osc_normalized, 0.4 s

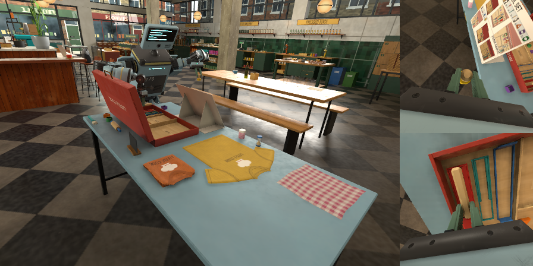R 444 -288 76, 1 0 -100, 100 1 1, 17. L 514 238 290, 64 -22 -74, -33 -94 0, 25. Base. Camera 2017 -975 588, -70 58 -41, 63 78 4

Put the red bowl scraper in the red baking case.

[-0.008, -0.001, -0.036, 0.000, 0.000, 0.000, 1.00, 0.000, 0.000, 0.000, 0.000, 0.000, 0.000, 0.80, 0.000, 0.000, 0.000]
